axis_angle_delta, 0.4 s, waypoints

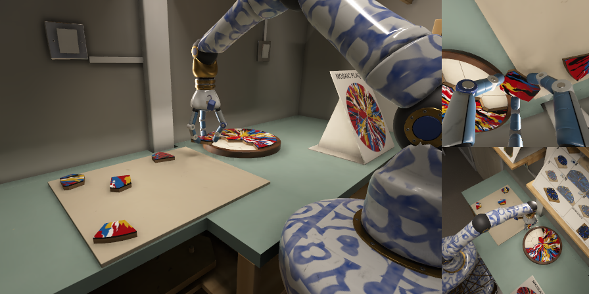R 622 -82 63, 0 0 -100, 87 50 0, 46, tips 0 -31 146, 27 15 146, -28 16 147. Base. Camera 29 421 294, 68 -66 -32, -69 -72 1

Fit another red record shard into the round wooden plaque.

position: 3.2 -7.9 -0.5; rotation: 0.00 0.00 1.00 29.6; gripper: 3.2; thumb: 0.0 0.5 -0.1; index: -0.8 -0.3 -0.2; middle: 0.8 -0.4 -0.2
base: 0.0 0.0 0.0
